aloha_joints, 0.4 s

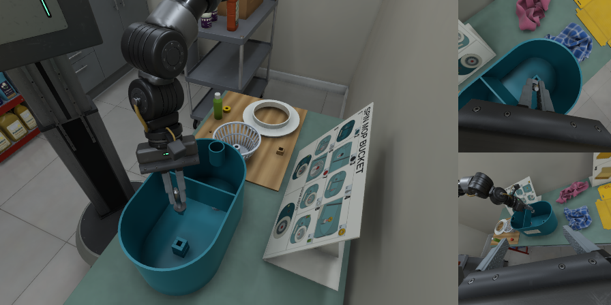R joints 74 65 -43 144 -62 0 -44, 442 -199 460, 47 69 -55, 66 -69 -30, 110. L joints 97 21 -112 96 -54 -15 -40, 620 115 236, 39 -17 -91, -39 -92 0, 11. Torso joints 916. Base. Camera 931 16 705, -54 41 -74, 60 80 0
[1.694, 0.369, -1.947, 1.672, -0.950, -0.258, -0.704, 0.10, 1.284, 1.140, -0.746, 2.510, -1.087, 0.000, -0.761, 1.00, 0.916, 0.000, 0.000, 0.000]

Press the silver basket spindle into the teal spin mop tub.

[1.593, 0.316, -2.000, 1.553, -0.791, -0.239, -0.951, 0.00, 1.293, 1.139, -0.744, 2.511, -1.091, 0.006, -0.754, 1.00, 0.913, 0.000, 0.000, 0.000]
